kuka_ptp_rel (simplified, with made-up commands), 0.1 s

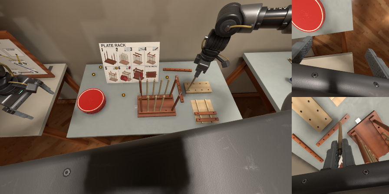R joints 101 51 -115 108 -72 1 94, 481 -372 1062, 0 -1 -100, -79 61 -1, 9. L joints 119 59 -122 129 -75 7 -143, 402 380 1133, 0 0 -100, -87 50 0, 110. Torso joints 896. Base. Head -11 61. Camera 114 -12 1574, 47 -9 -88, -18 -98 0

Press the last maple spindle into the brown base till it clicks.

R: PTP_REL {A1 0.03, A2 -2.19, A3 0.25, A4 3.01, A5 0.20, A6 -0.66, A7 5.02}
R: GRIP(0.0)
L: PTP_REL {A1 0.13, A2 -0.04, A3 0.05, A4 0.06, A5 -0.08, A6 0.13, A7 0.09}
SET_torso({t1 -0.8})
